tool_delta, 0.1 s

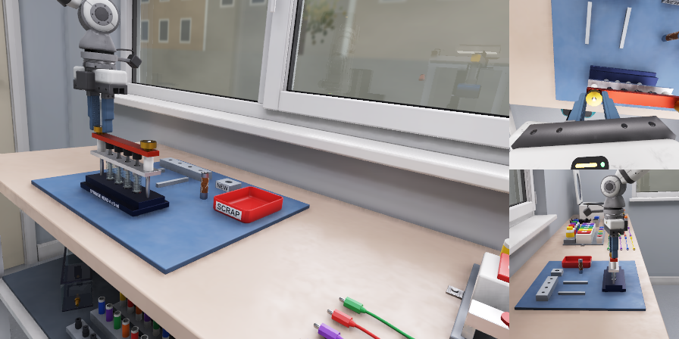R -325 130 733, 0 100 0, 89 0 -46, 28. Base. Camera 284, 3 26 97, 99 -10 0

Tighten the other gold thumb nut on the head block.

R500500501500500501472 B500500500
